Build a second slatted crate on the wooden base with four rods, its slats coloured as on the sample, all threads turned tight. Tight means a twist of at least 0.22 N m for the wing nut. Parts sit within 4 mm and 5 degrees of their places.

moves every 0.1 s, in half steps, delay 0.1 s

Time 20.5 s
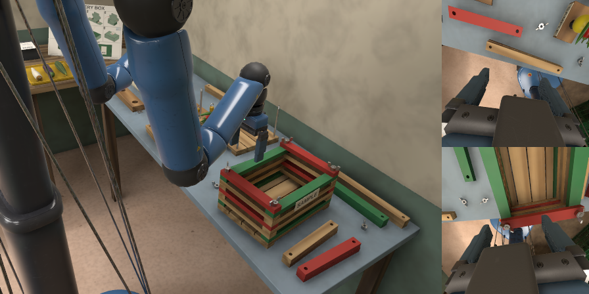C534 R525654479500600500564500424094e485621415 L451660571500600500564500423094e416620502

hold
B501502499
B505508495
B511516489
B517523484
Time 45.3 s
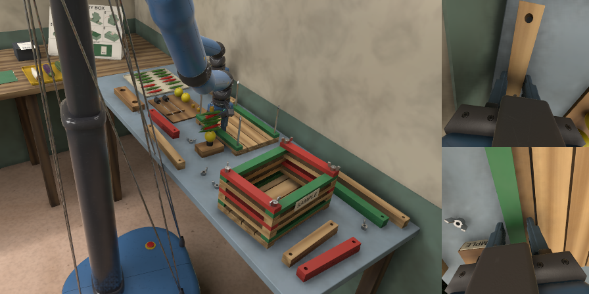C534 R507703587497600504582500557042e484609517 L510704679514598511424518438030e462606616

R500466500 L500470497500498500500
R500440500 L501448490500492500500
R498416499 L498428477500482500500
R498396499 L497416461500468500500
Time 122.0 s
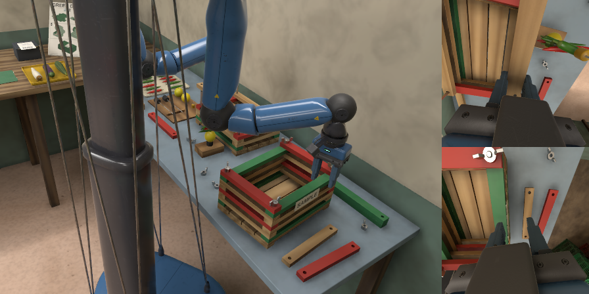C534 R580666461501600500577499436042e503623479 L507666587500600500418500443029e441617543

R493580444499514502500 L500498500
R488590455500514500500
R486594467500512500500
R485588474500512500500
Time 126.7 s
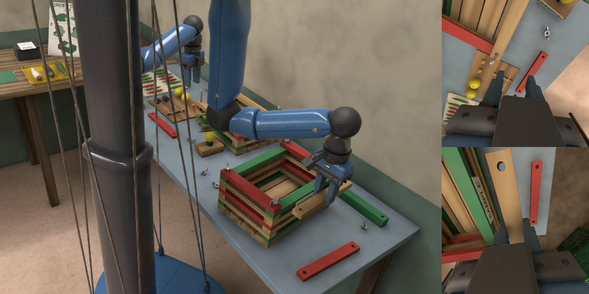C534 R576663443500600500564500423029e507623479 L475660607500600499441500419042e429619545

L417508556502474501500
L442506540502480501500
L463504524502488501500
L482502511
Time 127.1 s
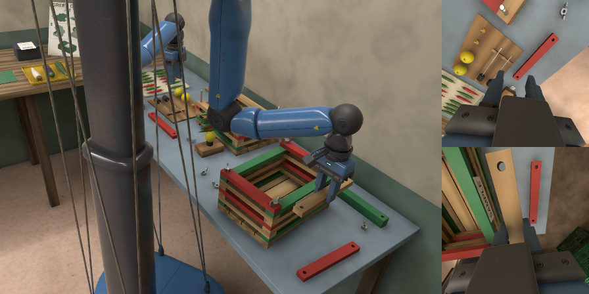C534 R576662443500600500564500423029e507623478 L459662618500600500457500410042e424619548

hold
hold
hold
hold
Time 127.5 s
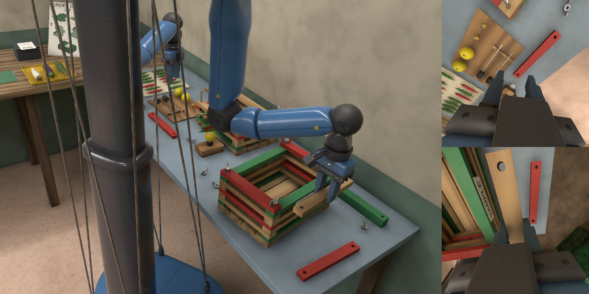C534 R576662443500600500564500423029e507623478 L458662619500600500458500409042e424619548

hold
B500502495
B500505487
B500509477
B500513469
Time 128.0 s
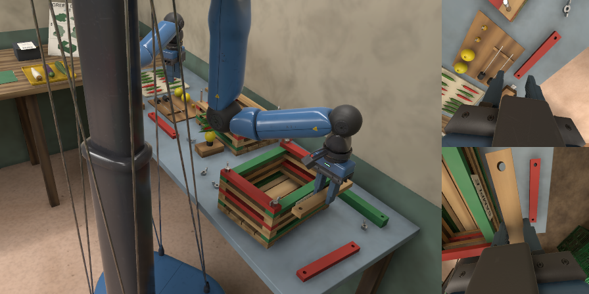C534 R574662441500600500563500422029e506623478 L460662619500600500456500410042e424619549

B501517461
B501520453
B501522446
B501525439
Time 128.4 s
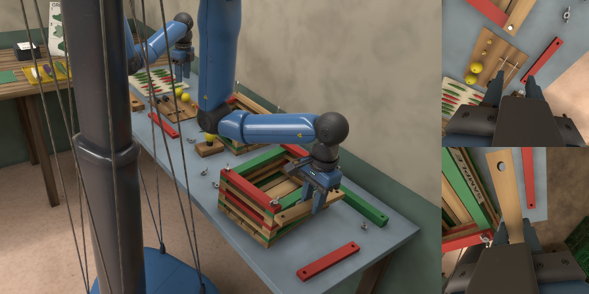C534 R562662430500600501553500415029e499623475 L470662620500600500446500416042e426619555

B502527434
B502529429
B502530426
B502532423
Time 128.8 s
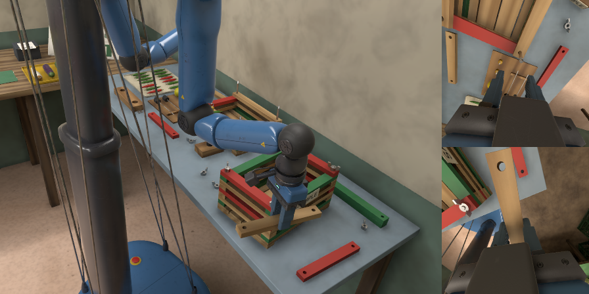C534 R539662415500600501535501406029e486623471 L487662620500600500430500429042e431619565

B502532422
B502533421
B503532421
B503532423
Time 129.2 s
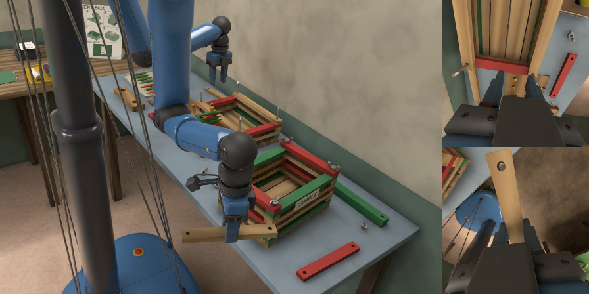C534 R508662404500600500511500401029e470623471 L507662616500600500415500448042e440619576

R502500501499500502500 B502530426
B502529430
B502527435
B501525440
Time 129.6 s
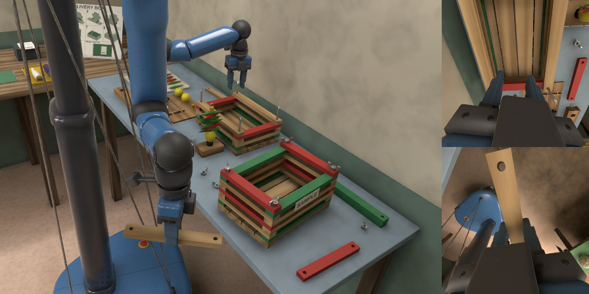C534 R477662401500600500488500401029e456623475 L525662607500600500405500469042e450619584

B501521446
B501518453
B500516461
B500513470
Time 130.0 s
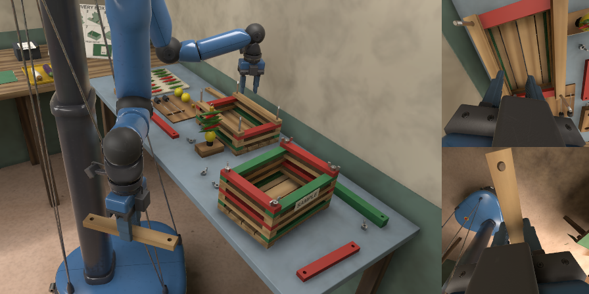C534 R454662403500600500471500404029e446623480 L536662598500600500401500486042e459619587

B500509479
B500505487
hold
hold
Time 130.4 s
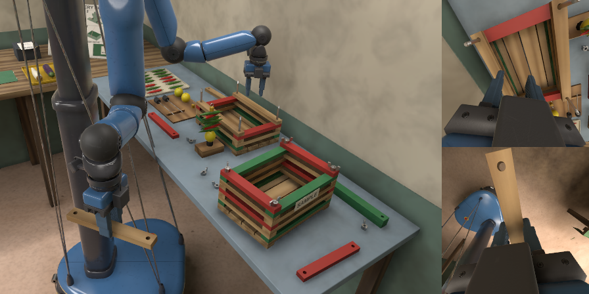C534 R444662405500600500464500407029e442623482 L540662594500600500400500493042e462619589

R514500493500498500500 L495500512500498500500 B500500500
R532500491500494500500 L489500531500494500500
R560498489500490500500 L480500557500488500500
R587496488500488500500 L469502582500484500500
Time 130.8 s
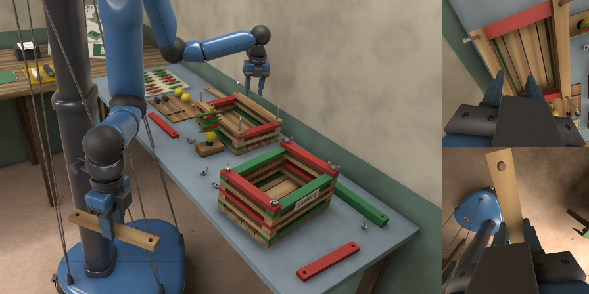C534 R447662404499600500466500406029e442623481 L539662596500600500400500491042e461620590

R609496491500484500500 L462504602500480500500
R622498494500482497500 L460504613500476500500
R628498502500482497500 L457502616500476500500
R630498515501482498500 L457504616502476501500
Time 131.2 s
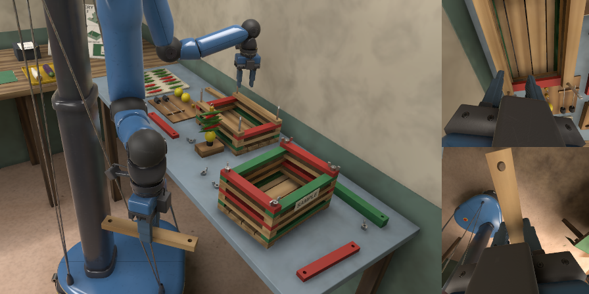C534 R470662402499600500477500403029e444623474 L531663618500600500403500476042e457621594

R628496526501484498500 L457510616502476501500
R625496536500484497500 L460520613502478501500
R623498548500484497500 L462538608503478500500
R618496557501484498500 L463554600501480498500
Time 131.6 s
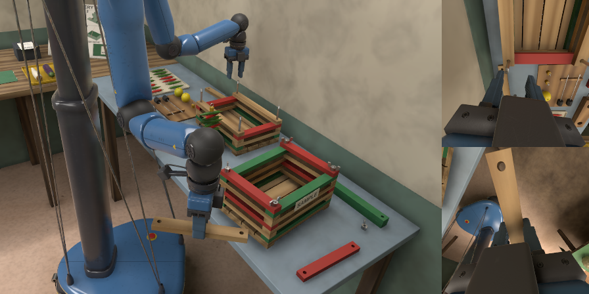C534 R498661407499600500490500401029e451622468 L522665643500600500409500459042e456620600

R612496566500484500500 L467570593500482500500
R607498575500484500500 L470580590502482501500
R601498582501484498500 L472584584503482500500
R596498588501484498500 L474584573503484500500
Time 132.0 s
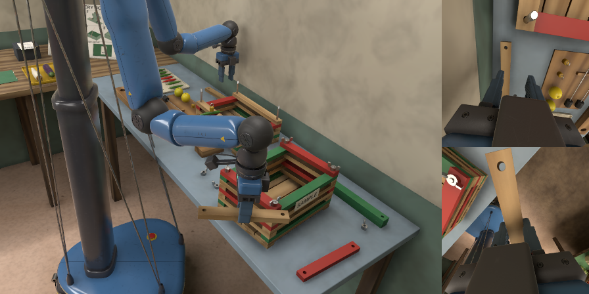C534 R523661422499600500502500400029e460620467 L514680664500600499416500446042e457618609

R589498596501486498500 L481576555502490501500
R581498602501486498500 L489564538501494498500
R571498607501486498500 L493546520501496498500
R566498610501486498500 L498528506
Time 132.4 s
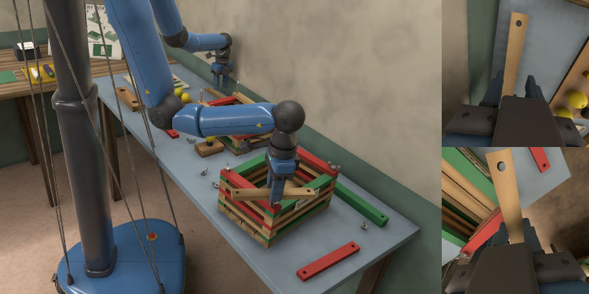C534 R543661443499600500514500401029e470618470 L509697677500600500421500438042e461614618

R559500615501486498500 L500512500
R551500618501486498500
R541498623501486498500
R536498626501486498500
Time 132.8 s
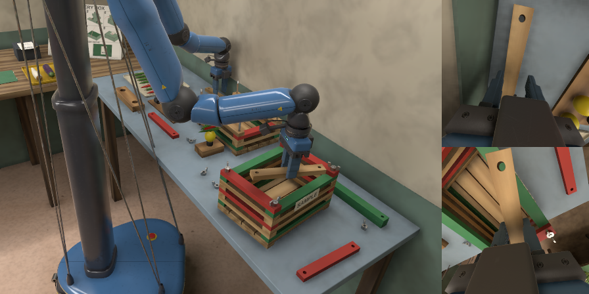C534 R556661469499600500524500403029e478616476 L509701678500600500422500438042e462613620

R528498627501486498500
R519498628501488498500
R511498628502488501500
R502500629502486501500
